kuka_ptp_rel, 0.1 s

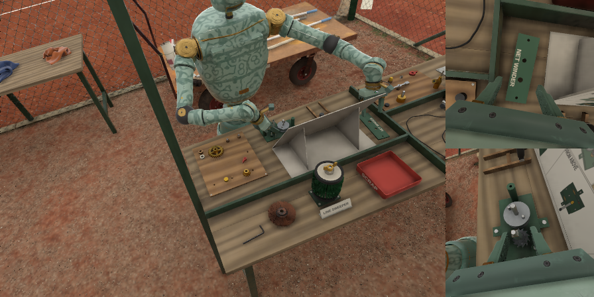R joints 60 28 -68 100 -125 72 -48, 460 11 28, 3 63 -78, 100 -4 0, 44. L joints 65 46 -45 62 -145 93 -33, 626 439 52, 30 -6 -95, -18 -98 0, 71. Torso joints 320. Base. Camera 1354 -483 1025, -66 16 -73, 39 91 -15

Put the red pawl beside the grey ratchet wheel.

R: PTP_REL {A1 0.86, A2 0.27, A3 0.23, A4 0.89, A5 0.21, A6 0.85, A7 0.59}
